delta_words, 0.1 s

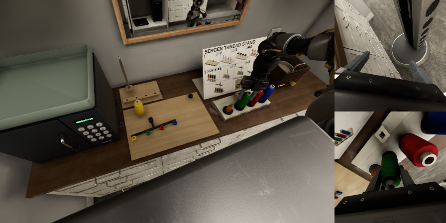R 433 607 485, -3 98 -17, 99 0 -16, 48. L -214 711 -78, 65 75 17, -39 51 -77, 110. Base. Head -22 57. Camera 1621, 0 84 54, 100 0 0

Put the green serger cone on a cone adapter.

R down 7 tipaway 0 close 10 L right 0 B500500500 E501500
